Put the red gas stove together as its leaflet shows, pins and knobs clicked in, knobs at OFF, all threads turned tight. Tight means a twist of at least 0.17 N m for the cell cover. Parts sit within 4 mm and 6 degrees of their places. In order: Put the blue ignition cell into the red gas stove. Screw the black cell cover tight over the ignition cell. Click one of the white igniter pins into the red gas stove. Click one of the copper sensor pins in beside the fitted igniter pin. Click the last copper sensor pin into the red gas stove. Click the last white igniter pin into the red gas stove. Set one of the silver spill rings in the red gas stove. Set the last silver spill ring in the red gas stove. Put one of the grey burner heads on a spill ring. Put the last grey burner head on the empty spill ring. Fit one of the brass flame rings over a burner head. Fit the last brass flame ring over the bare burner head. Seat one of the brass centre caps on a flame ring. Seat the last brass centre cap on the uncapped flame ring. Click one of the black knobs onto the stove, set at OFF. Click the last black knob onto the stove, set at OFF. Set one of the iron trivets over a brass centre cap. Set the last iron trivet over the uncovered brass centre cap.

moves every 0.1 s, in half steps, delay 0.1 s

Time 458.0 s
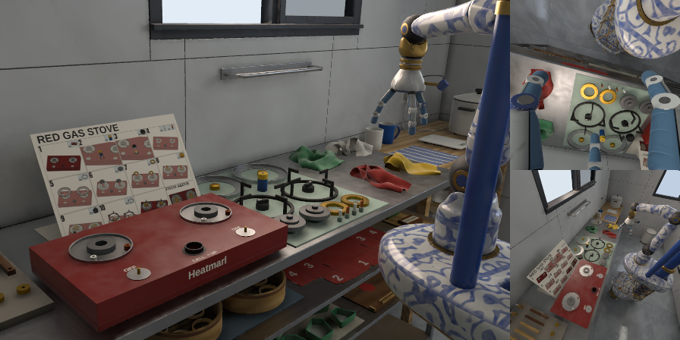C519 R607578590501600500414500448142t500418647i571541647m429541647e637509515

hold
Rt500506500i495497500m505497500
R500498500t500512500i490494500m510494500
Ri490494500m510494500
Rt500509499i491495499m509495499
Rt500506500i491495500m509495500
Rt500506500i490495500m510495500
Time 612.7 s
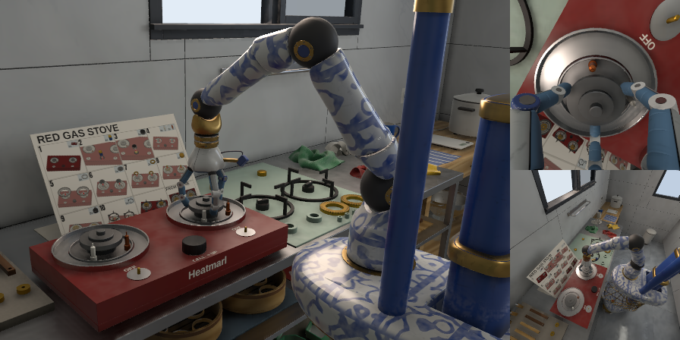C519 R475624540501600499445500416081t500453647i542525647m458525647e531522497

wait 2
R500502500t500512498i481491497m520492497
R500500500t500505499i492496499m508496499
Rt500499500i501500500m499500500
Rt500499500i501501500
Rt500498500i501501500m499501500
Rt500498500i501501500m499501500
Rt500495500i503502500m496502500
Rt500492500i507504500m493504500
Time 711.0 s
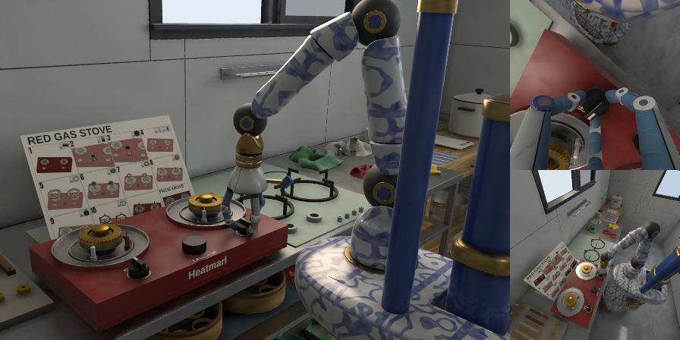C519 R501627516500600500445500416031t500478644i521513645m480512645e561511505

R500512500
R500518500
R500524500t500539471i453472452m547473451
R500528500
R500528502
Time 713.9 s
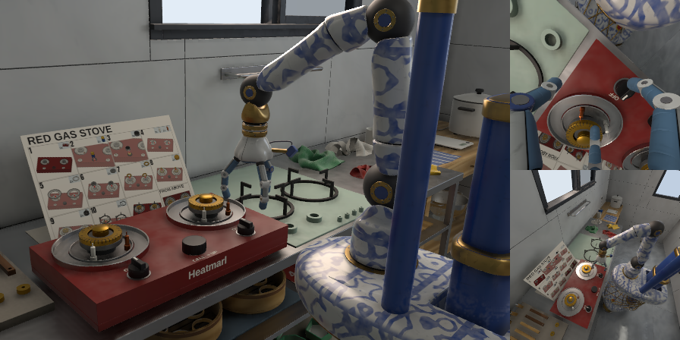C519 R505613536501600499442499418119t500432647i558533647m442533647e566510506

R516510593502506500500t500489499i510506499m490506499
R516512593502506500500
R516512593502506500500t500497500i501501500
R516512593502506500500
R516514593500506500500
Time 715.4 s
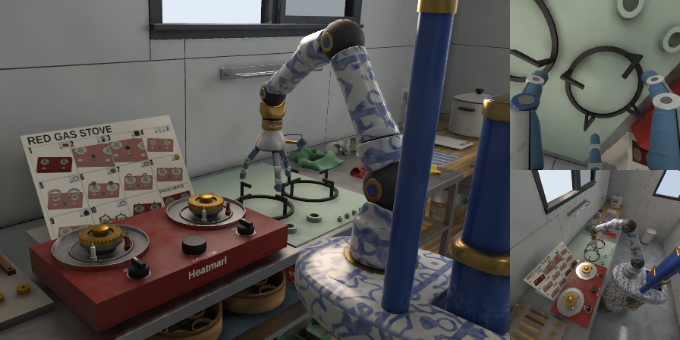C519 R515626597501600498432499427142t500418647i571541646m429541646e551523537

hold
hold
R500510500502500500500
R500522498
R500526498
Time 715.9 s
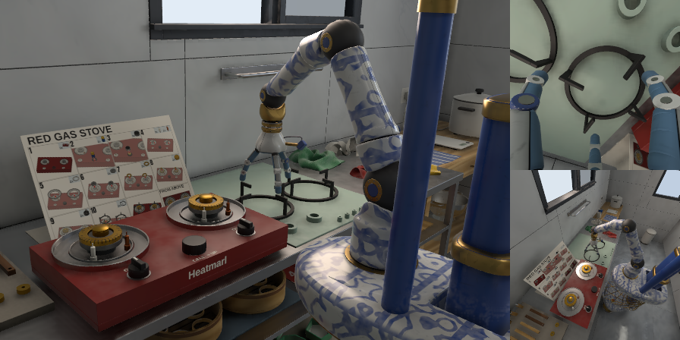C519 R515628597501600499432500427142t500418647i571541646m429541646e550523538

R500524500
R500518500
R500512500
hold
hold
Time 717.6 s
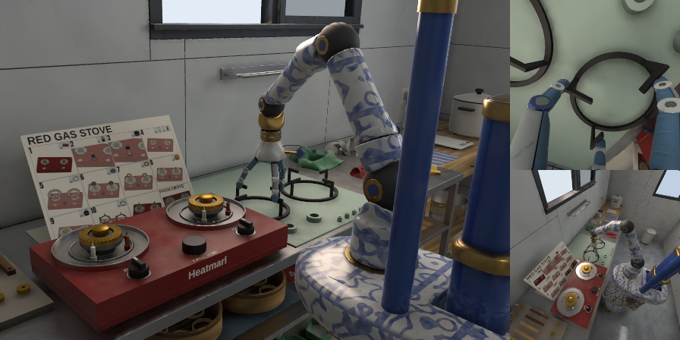C519 R515632597502600501432502427139t500449654i571556642m428555642e549524539

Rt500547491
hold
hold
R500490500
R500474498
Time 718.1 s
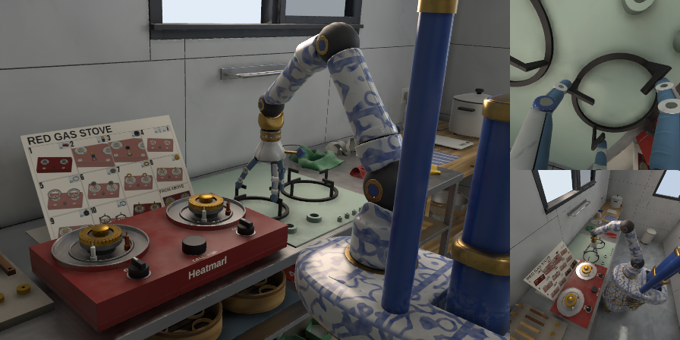C519 R515632597503600501432502427139t500451655i572558641m429557642e549524538

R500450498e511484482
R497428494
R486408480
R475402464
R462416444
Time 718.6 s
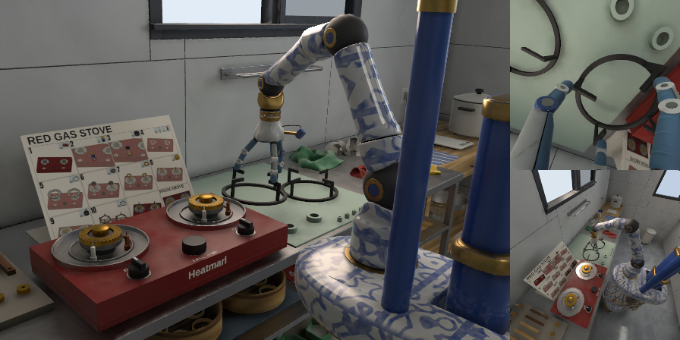C519 R513612592501600500432501427106t500487649i572545645m429545646e553518530

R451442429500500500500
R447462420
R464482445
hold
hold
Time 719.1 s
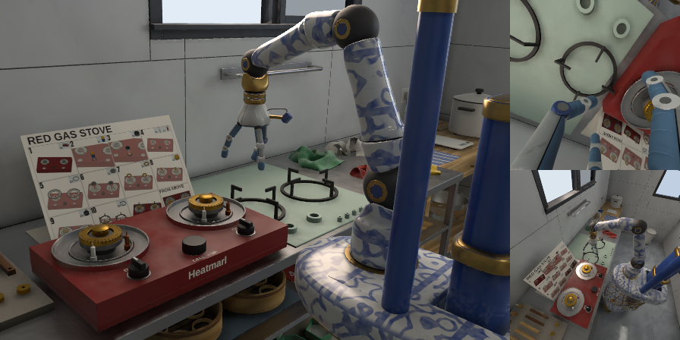C519 R503603578502600501431502427096t500496646i571541647m430541647e555515521

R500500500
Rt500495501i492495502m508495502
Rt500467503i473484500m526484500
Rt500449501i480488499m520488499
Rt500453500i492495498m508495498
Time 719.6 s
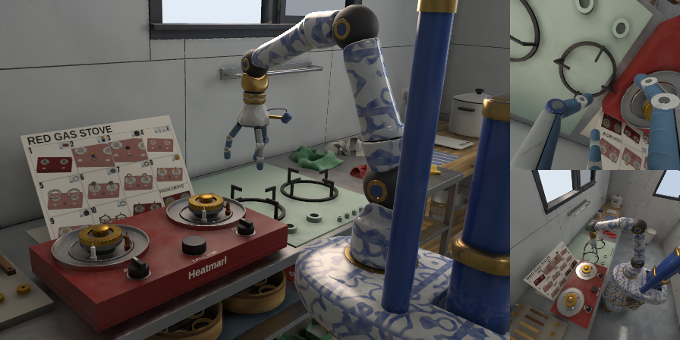C519 R503603578502600500431501427083t500469649i551529648m449529648e555515522

Rt500463498i508504499m492505499
Rt500475499i514508500m486508500
Rt500479499i516509500m484509500
Rt500484499i514508499m486508499
Rt500490499
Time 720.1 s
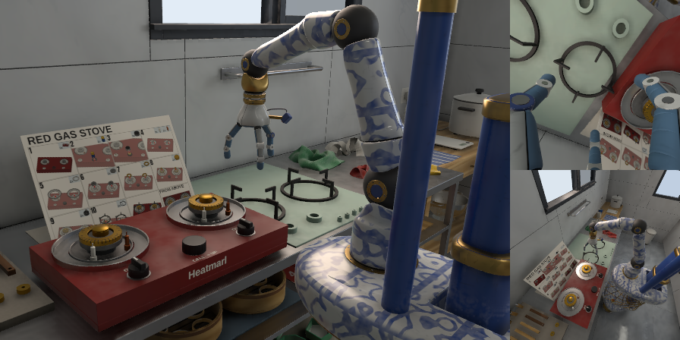C519 R503603578502600500431501427139t500423647i567539647m433539647e555515522

Ri504502500
hold
hold
R500500500500502500500
R502502502500516500500
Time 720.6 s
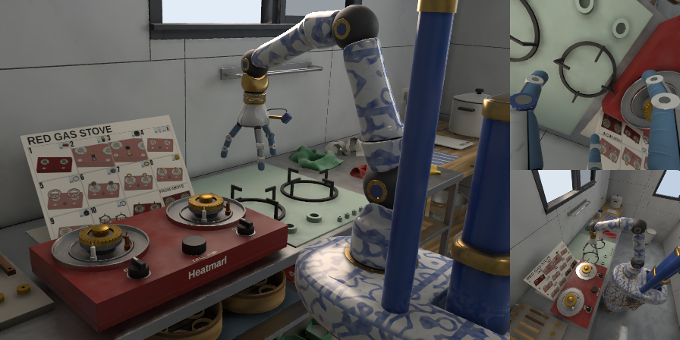C519 R503603578502600500431501428142t500418646i571541647m429541646e555515522

R504506501500532500500
R504512501502548500500
R504516501502562500500
R506520501500566500500
R509524503500568502500
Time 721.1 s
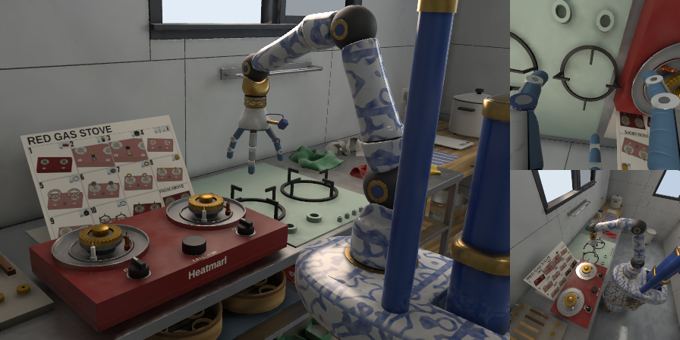C519 R504607578502600500406502467142t500418646i571541647m429541646e554515522

R511526502500568502500
R509524503500566500500
R508526501500566500500
R509526503500568500500
R509524503500568500500
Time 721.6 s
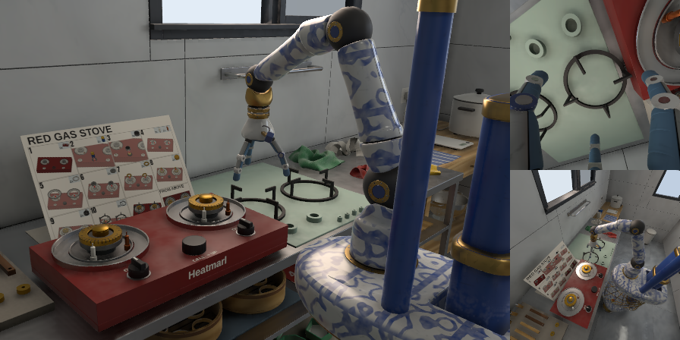C519 R507614579502600500405502530142t500418646i571541647m429541646e551516522

R508526501500564500500
R508526501500554500500
R509526503500540502500
R509526503500522500500
R508524501
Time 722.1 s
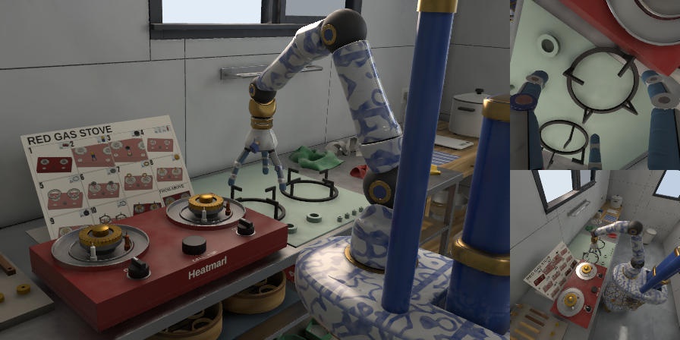C519 R509621579501600499427502568142t500418646i571541647m429541646e549517523

R504522501
R502518500
R500512500
R500506500
R500504500
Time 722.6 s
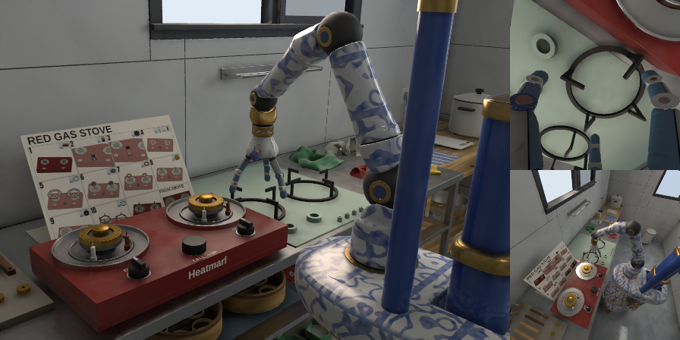C519 R509626579502600499426502568142t500418646i571541647m429541646e547518525

hold
hold
hold
R500510500500500502500
R500522500
R500526500500502502500
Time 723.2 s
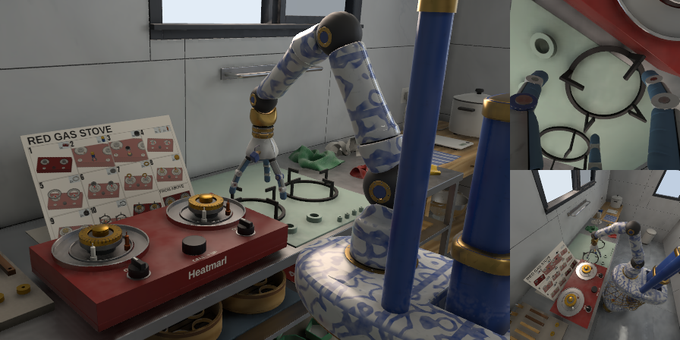C519 R509627579501600499426501568142t500418646i571541647m429541646e547519525

R502524500
R502518500
R500512500
hold
hold
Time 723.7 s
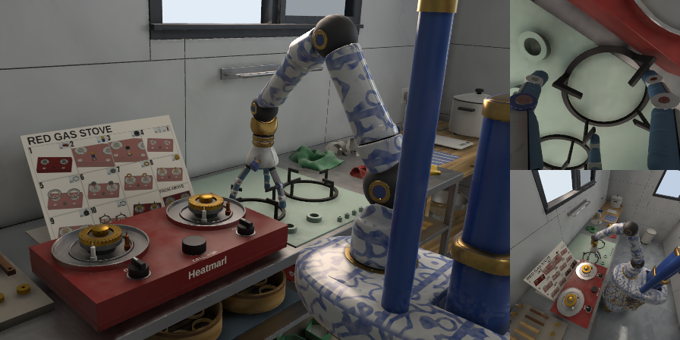C519 R509633579500600499427501568142t500418646i571541647m429541646e545520527

hold
Rt500510501
Rt500527506
Rt500541506
Rt500544503
Rt500547499
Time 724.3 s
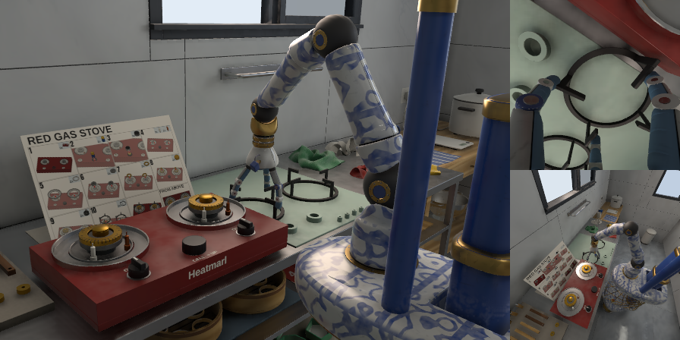C519 R509632579501600499427501568139t500438652i571546645m429546645e545520527

Rt500547497
Rt500547495
Rt500547494i499489503m501489504
Rt500547492
Rt500547492m502486505
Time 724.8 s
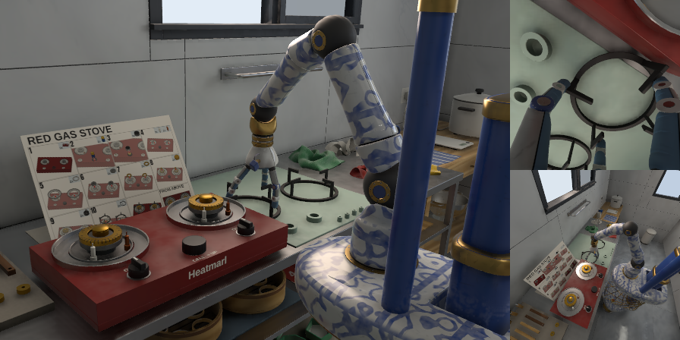C519 R509632579502600498427503568140t500449655i572556642m428556642e545520527

hold
hold
R500492500
R500478500
R500456502
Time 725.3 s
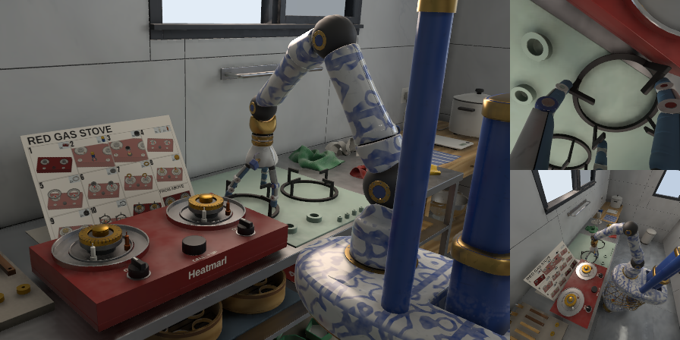C519 R509631579502600498427502568139t500452656i572558641m428558641e546520526

R500434500
R497412494500500502500
R492400489
R485406472
R474418454
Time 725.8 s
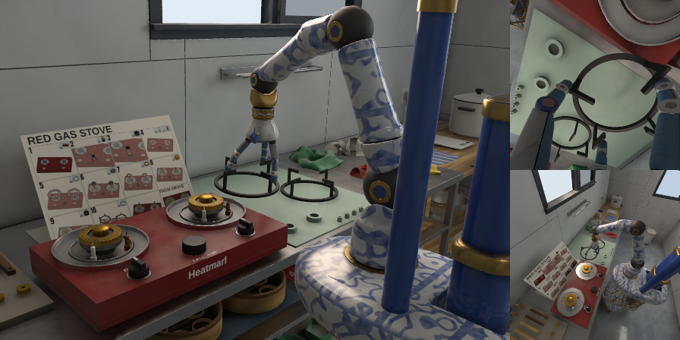C519 R508609576501600499427502568139t500452656i572558641m428558641e554514519

R464436435
R460456424500500500500
R457476416
R454488413500500500500
R454498413
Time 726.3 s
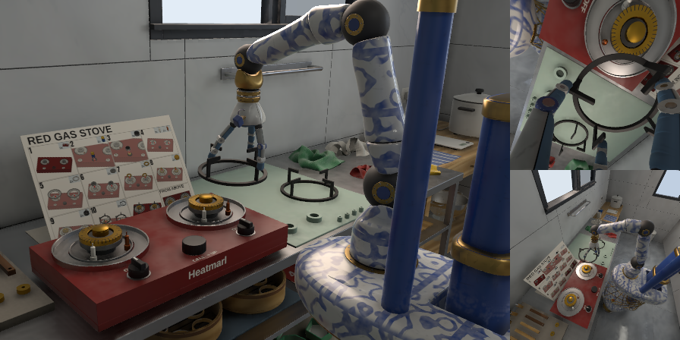C519 R497599556502600499427502569139t500452656i572558641m428558641e558512510

R454506413498500500500
R454514415
R457524418
R468534437
R480540459
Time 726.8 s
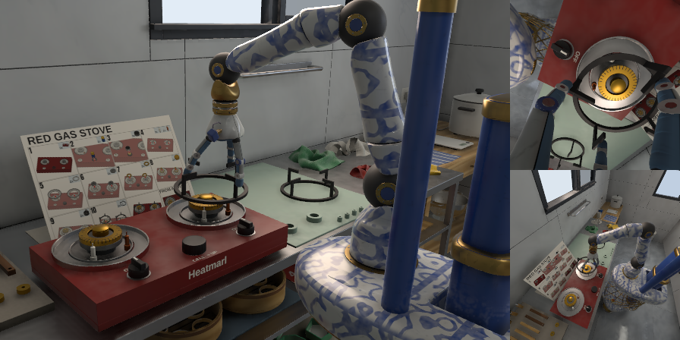C519 R486605534503600498427503569139t500452656i572558641m428558641e554512507

R489534482
R497522494
R502510500
hold
hold
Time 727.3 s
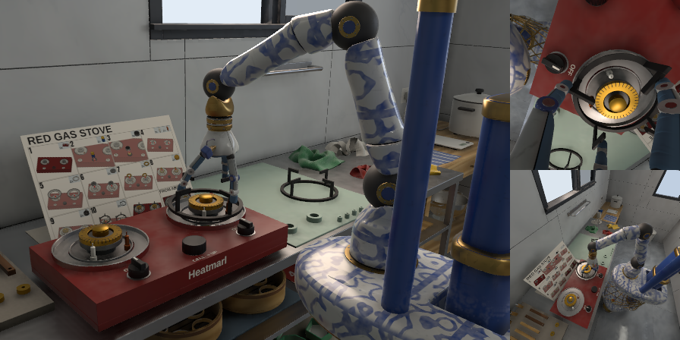C519 R484611532503600498427503569139t500452656i572558641m428558641e552513507

hold
R498498502500502498500
R496500503497502494500
R496504503497502496500
R500508500
R502508500
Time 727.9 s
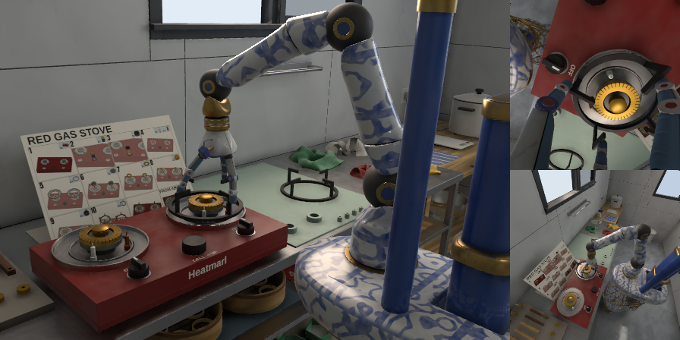C519 R484612532506600496428507569139t500452656i572558641m428558641e549514509

R500508500
R500508500
R500508500
R500506500
R500504502
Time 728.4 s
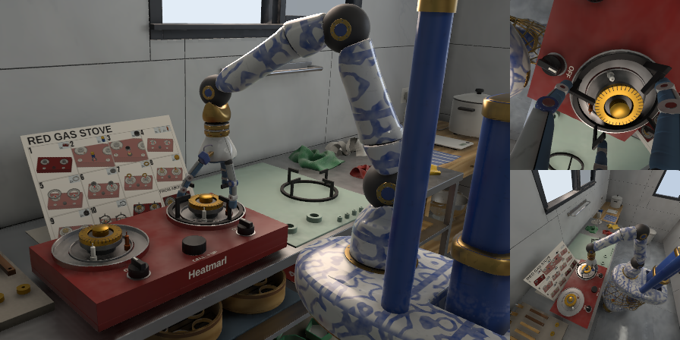C519 R484615532506600496428507569139t500452656i572558641m428558641e547515509

hold
hold
hold
R500502500500500500500t500522498i498494503m503494503
Rt500499500i500500501m500500501
Ri501500500m499500500
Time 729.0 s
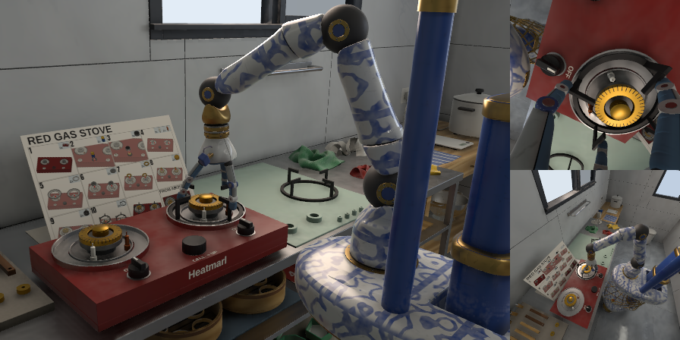C519 R484616532506600495428508569141t500451656i572559641m428560641e547515509

Rt500498500i502500499m498499499
Rt500499500m498499499
Rt500495499i503499498m497499498
Rt500471491i508496496m491494497
Rt500460485i515494492m488495494
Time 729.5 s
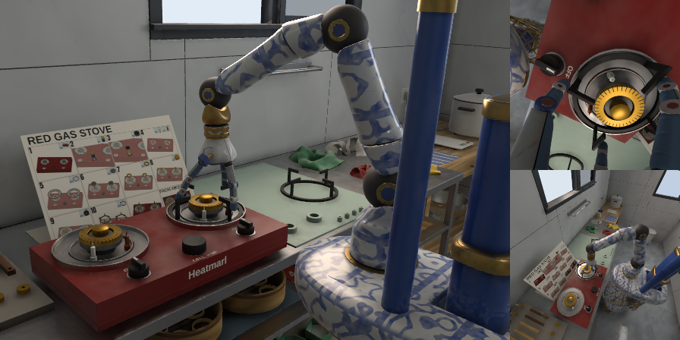C519 R484616532506600496428507569142t500441654i575559639m425559639e547515509

Rt500458480i520497488m481494489
Rt500468479i522502484m478500484
Rt500480485i518502486m481502485
Ri515502488m483502486
Rt500496496i505502496m487504488
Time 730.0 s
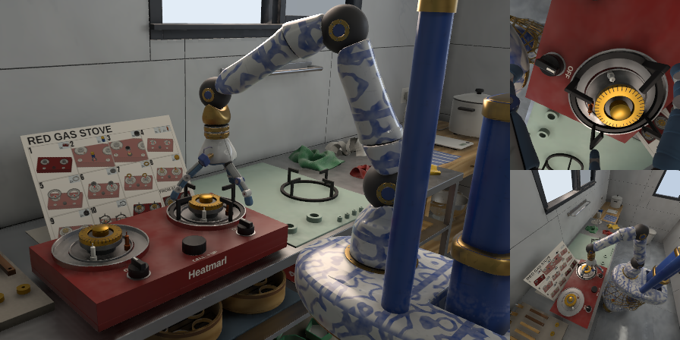C519 R484616532506600496428507569142t500393629i596553629m403553628e547515509

Ri500502499m499502498
R500496500t500499499m508500506
R500494500m506501504
R500488500i500501500m502501501
R500478500m499501498
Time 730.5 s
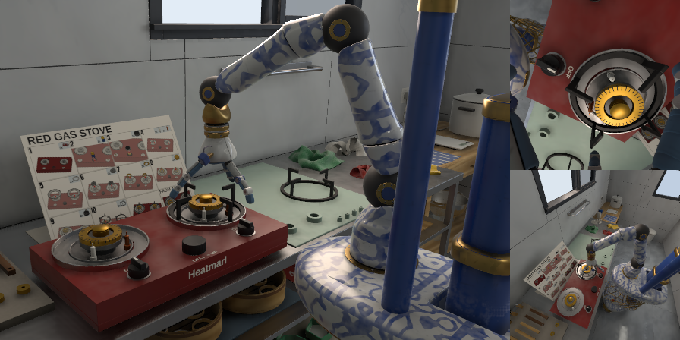C519 R484614532506600496428507569142t500391627i595554629m407554632e548515509

R502474500
R502474500
R500480500m497502496
hold
hold
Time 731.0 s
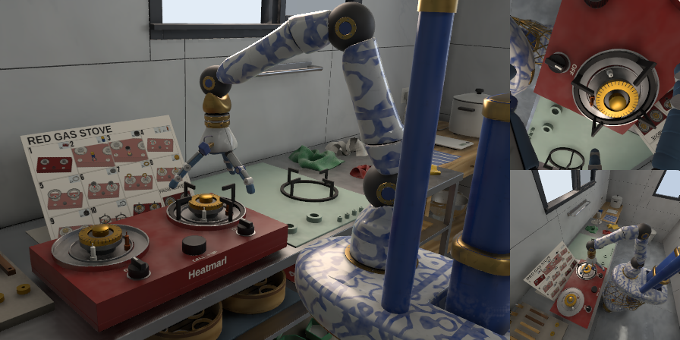C519 R484609532506600496428507569142t500391627i596555629m408553633e550514508

hold
R505494507t500506505i494497504m502499499
R513488518t500512510i489494508m507496503
R527490536500500502500t500512510i489494508m508495504
R538496552t500512509i490494507m506497503
R550500566502500502500t500512508i492495506m508496506
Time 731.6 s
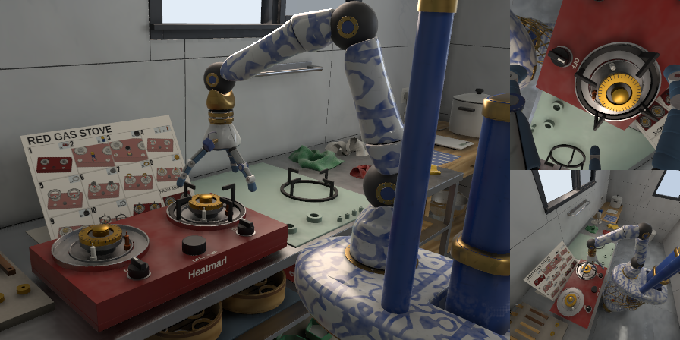C519 R488607537505600496428506569142t500402636i586550636m415549636e553513509

R558506577t500511507i491494507m511494508
R561508583t500510506i489494508m511494508
R562510585502500500500t500502501i494497503m506497503
R561512583502500502500t500518505i472484508m528484508
R561512583t500499500i497498502m503498502
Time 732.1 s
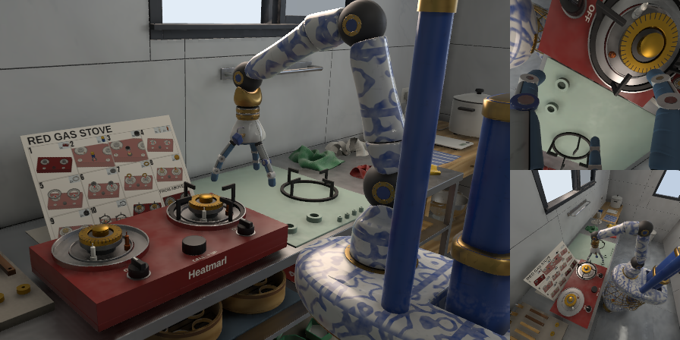C519 R504609559504600496428505569142t500415645i573543645m427543644e557512514

R561512583t500498500
R561512581502500500500t500494499
R561512583
R561512583502500502500e489512532
R561514583
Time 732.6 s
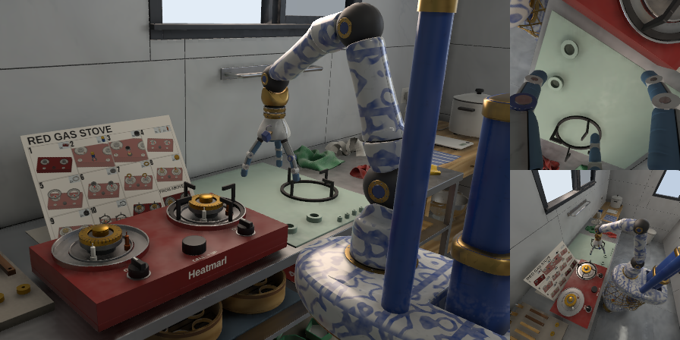C519 R520613581503600496428504569142t500417646i571541647m429541647e556515522

R561514581
R561512583504500499500
R561512583504498501500
R561512583
R561514583
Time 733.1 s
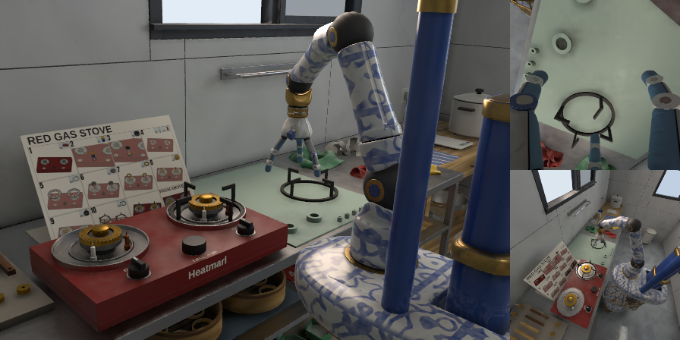C519 R537616604501600498427502569142t500418646i571541647m429541646e555521536

R561516583
R559518579502500502500
R550520566
R540522552
R521522529
